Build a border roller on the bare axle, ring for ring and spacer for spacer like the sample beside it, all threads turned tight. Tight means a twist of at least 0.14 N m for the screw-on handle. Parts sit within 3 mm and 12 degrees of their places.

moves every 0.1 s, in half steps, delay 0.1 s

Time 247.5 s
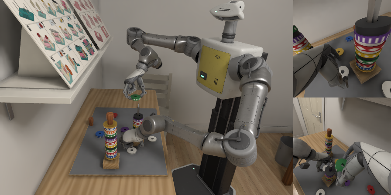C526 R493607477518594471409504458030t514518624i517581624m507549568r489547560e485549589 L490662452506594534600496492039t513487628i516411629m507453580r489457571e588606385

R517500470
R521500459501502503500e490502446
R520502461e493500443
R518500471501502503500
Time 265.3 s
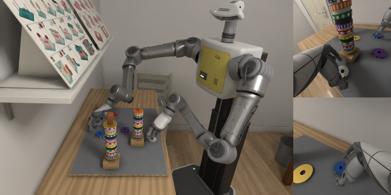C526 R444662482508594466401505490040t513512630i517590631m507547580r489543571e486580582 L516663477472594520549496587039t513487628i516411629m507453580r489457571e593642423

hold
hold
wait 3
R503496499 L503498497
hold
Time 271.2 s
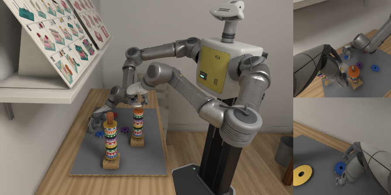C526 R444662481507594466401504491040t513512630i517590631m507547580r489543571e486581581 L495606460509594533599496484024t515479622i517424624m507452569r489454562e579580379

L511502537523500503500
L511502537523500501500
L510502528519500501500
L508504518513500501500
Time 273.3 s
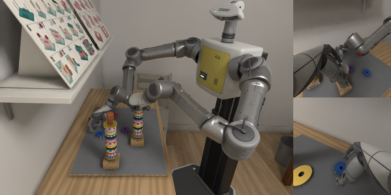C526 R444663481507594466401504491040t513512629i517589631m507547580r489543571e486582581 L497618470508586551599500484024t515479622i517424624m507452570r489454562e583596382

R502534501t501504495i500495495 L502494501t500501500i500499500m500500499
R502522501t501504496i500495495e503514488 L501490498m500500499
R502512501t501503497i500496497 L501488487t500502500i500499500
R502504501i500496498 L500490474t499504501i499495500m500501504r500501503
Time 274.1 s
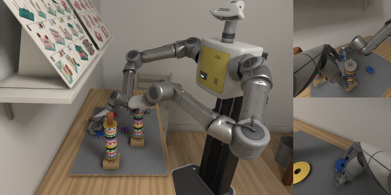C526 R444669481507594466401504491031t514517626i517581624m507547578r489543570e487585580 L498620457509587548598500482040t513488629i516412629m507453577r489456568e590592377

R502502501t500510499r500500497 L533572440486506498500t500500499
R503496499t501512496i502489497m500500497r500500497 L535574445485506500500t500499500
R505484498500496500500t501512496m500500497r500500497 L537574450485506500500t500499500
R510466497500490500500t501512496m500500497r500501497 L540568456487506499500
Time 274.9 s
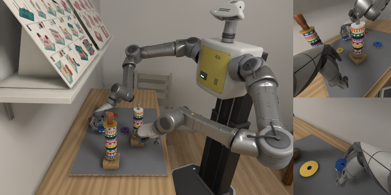C526 R450654479513594468404504473029t514518623i517581624m507547570r489545562e485573584 L510646438511594533597497476039t513487628i516411630m507453580r489456571e607594373

R564406487500462500500t501510499r500501498 L506508496498500499500
R568406487501460498500t500511499r500502499
R570408487501460498500t500511498m500501499
R572410488501462498500t500511498i501490497e503410499
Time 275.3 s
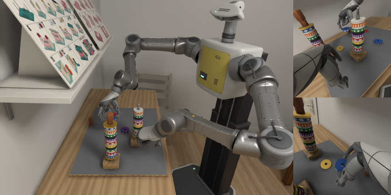C526 R464636476521594473415504448030t514518624i517580624m507548568r489547560e484557587 L511647437512594533597496475039t513487628i516411630m507453580r489456571e608594373

R574410489501462498500t500511498e506406496
R574412489501460498500t500511498e509406493
R573414491500460500500t501511498e514402486
R570420492500462500500t501511498e518404483
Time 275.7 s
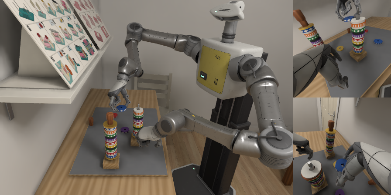C526 R479618474527594479432504427030t514518623i517581624m507549568r489547560e486538587 L511647437512594533597496475039t513487628i516411630m507453580r489456571e608594373

R557434493501468498500t501511498
R543452496501474498500t500511498
R527470498501482498500t500511498
R513486499500490500500t500511498
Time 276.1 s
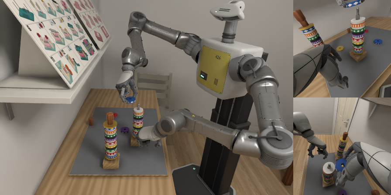C526 R488608473531594485447504415030t514518623i517581624m507549568r489547560e490524584 L511647437512594533597496475039t513487628i516411630m507453580r489456571e608594373

R504494500500494500500t500511498
Rt500511498
R503498503t500511498
Rt500511498
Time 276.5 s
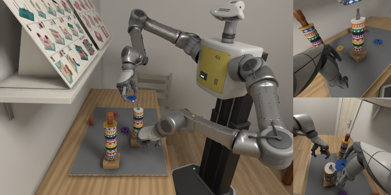C526 R488607473531594486449504414030t514518623i517581624m507549568r489547560e490523584 L511647437512594532597496476039t513487628i516411630m507453580r489456571e608594373

Rt500511498
Rt500511498
R501500503t500511498 L501498503
R502502505t500511499
Rt500511499
Rt500511498
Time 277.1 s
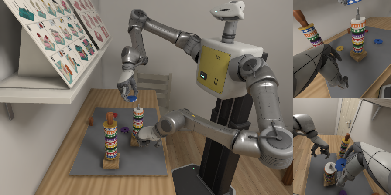C526 R488607473531594486449504414030t514518623i517581624m507549568r489547560e490523584 L511647437512594532597496476039t513487628i516411630m507453580r489456571e608594373

Rt500511498
R502498501t500511498 L501498503
R510498497t500511498
R523498490499502502500t500511498
R537500485t500511498
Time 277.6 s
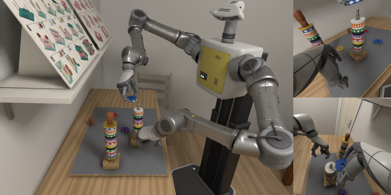C526 R489607473531594486449504414030t514518623i517581624m507549568r489547560e490524584 L510647437512594532597496476039t513487628i516411630m507453580r489456571e607594373

R542500481498502504500t500511498
R537502483498502504500t500511498
R526502489t500511498
R515506495t500511498
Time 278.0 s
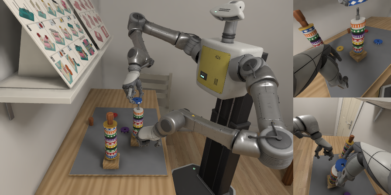C526 R497608469529595485447502415030t514518623i517581624m507549568r489547560e488529582 L510647437512594532597496476039t513487628i516411630m507453580r489456571e607594373

R506514500t500511498
R503520503t500511498
R501522503t500511498
R501520503t500511498
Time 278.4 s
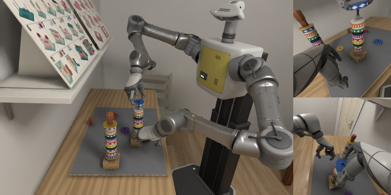C526 R498611468529595485447502415030t514518623i517581624m507549568r489547560e487533581 L510647437512594532597496476039t513487628i516411630m507453580r489456571e607594373

R501522503t500511499
R502520501t500511499
R504520502t500511498
R503514503t500511498e497510497
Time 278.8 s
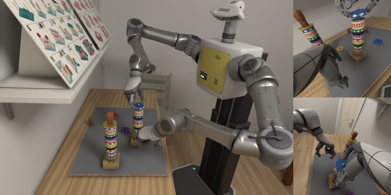C526 R498616468529595485447502415030t514518623i517581624m507549568r489547560e486538581 L510647437512594532597496476039t513487628i516411630m507453580r489456571e607594373

Rt500511498
R501500503t500511498
Rt500511498
Rt500511498
Rt500505500i501495499
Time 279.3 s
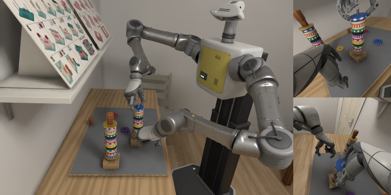C526 R497617468529595485447502415030t514518623i517581624m507549568r489547560e485538581 L511647437512594532597496476039t513487628i516411630m507453580r489456571e607594373

Rt500500501i500499500
Rt500499501i500501500
hold
Rt500499501i500501500
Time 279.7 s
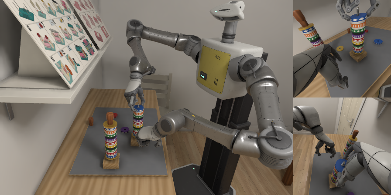C526 R497617468529595485447502415033t514517624i516582624m507549568r489547560e485538581 L510647437512594532597496476039t513487628i516411630m507453580r489456571e607594373

Ri500501500
Rt499495505i500505504m500500501
Rt498492508i500509508m500499506r500498505
Rt498490508i500510509m500498508
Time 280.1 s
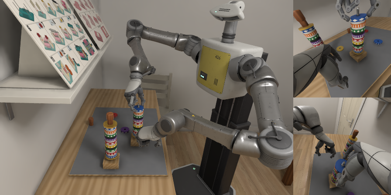C526 R497617468529595485447502415041t513512629i516588629m507548569r489546561e485538581 L510647437512594532597496476039t513487628i516411630m507453580r489456571e607594373

Rt499496504i500505506m500498508r500499506
Rm500500506r500499506
Rm500500504
R502496501r500499504
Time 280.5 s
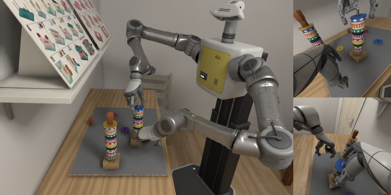C526 R497617468529595485447502415046t512508634i516593634m507547579r489544569e485538581 L510647437512594532597496476039t513487628i516411630m507453580r489456571e607594373

R502492501t500500499r500499502
R495490507m499500501
R481488514
R463496517
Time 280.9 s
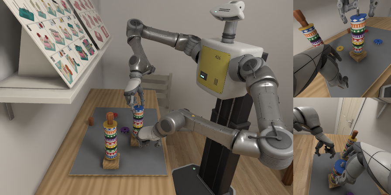C526 R496616469529595485447502415046t512508633i516593634m506547580r489543571e486536582 L510647437512594533597496476039t513487628i516411630m507453580r489456571e607594373

R445510519
R432532513
R426554502
R430572487500502500500e486540460
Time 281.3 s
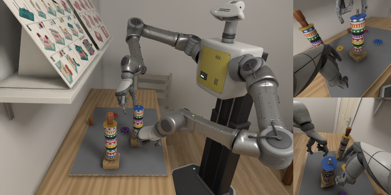C526 R482622471529594485448502415046t512508633i516593634m506547580r489543571e486537581 L511647437512594532597496476039t513487628i516411630m507453580r489456571e607594373

R437582474500506500500e484558450
R446586467500510500500e485572446
R453590461500512500500
R461590458499516502500
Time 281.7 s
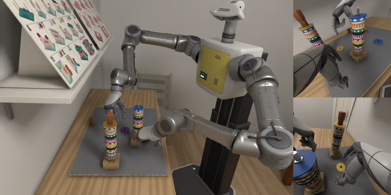C526 R470640464530594484443504418046t512508633i516593634m506547580r489543571e483549571 L510647437512594532597496476039t513487628i516411630m507453580r489456571e607595373

R465588458499520502500
R474582463500520500500
R483572472498518499500
R495554481498514499500
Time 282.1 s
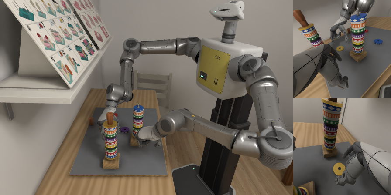C526 R464657456528594481434505425046t512508633i516593634m506547580r489543571e483568563 L510647437512594532597496476039t513487628i516411630m507453580r489456571e608594373

R499536491500512500500
R502518496
hold
hold
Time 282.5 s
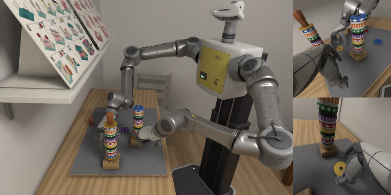C526 R463662455528594479430505429046t512508633i516593634m506547580r489543571e484575562 L511647437512594532597496476039t513487628i516411630m507453580r489456571e608594373

R501498503
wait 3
R502496501
hold
hold
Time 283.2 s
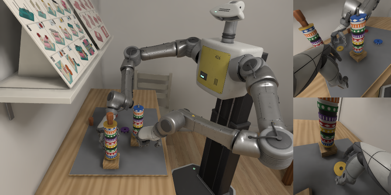C526 R463662455527594479430505429046t512508633i516593634m506547580r489543571e484575562 L510647437512594533597496476039t513487628i516411630m507453580r489456571e608594373

hold
R501514503t501504497i500497497
R502528501497500501500t501505495i500495495e505524487
R502530501t501505495i500496495e506526490
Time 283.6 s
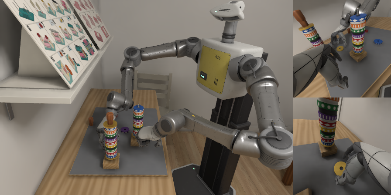C526 R463665454527594479430504429041t513511630i516590632m506547580r489543571e485578562 L511647437512594532597496476039t513487628i516411630m507453580r489456571e608594373

R501522503t501504495i500496495
R501514503t501505495i500496495
R501508503t501504496i500495495
R503504503t501503497i500495497
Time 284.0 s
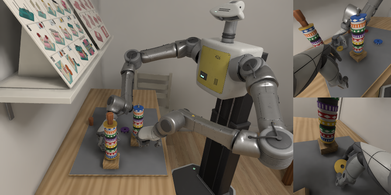C526 R463669454527594478430504429032t514517624i516584625m506547580r489543571e486581561 L510647437512594532597496476039t513487628i516411630m507453580r489456571e608594373

R503502503t499498503i500499500
R501502503t499502503i500496500m500500499r500500499
Rt500504503i501495500m501500497r500500497
Rt501507500i501495499
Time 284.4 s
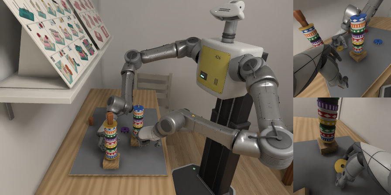C526 R463669454527594478430504429032t514516626i516582625m506547579r489543570e486581561 L511647437512594532597496476039t513487628i516411630m507453580r489456571e608594373

Rm500500497r500500497
R502502501t500506499m500500497r500501497
Rt500506499i500497499
R503500503t500505499
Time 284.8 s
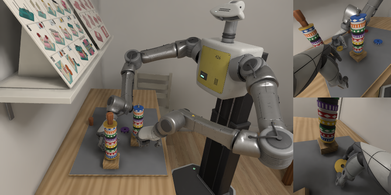C526 R463669454527594478430504429031t514517625i517582624m507547575r489544566e486581561 L510647437512594533597496476039t513487628i516411630m507453580r489456571e607594373

R503498503t500505499
hold
R503496503
R503494503t500504499i501494498m500501499r500500499
R501490503t500505499i501493498m500501498
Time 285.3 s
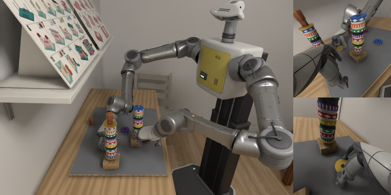C526 R463669454527594478430504429029t514519625i517582624m507547575r489544566e485580561 L510647437512594533597496476039t513487628i516411630m507453580r489456571e608594373

R501488503t500506499i501493498m500501497r500501498
R502486501t501509498i501492498r500501498
R504476502t501510498i501491498m500500498r500501498
R501464503t501511497i501490497m500500498r500501498
